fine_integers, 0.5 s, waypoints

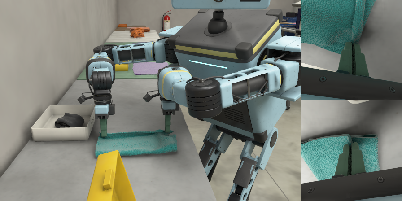R 468 -251 840, 7 8 -99, -64 -76 -11, 3. L 259 -108 842, 7 8 -99, -63 -77 -11, 3. Base. Camera 998 605 1330, -63 -70 -34, -74 67 -1
46786,-25077,84046,-28591,10340,-630,283,25888,-10807,84161,-28627,10204,-559,309,0,0,0

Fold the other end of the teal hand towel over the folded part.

46570,-25449,82538,-28489,10318,-715,98,25586,-11157,82675,-28557,10162,-621,264,-5,-4,-3
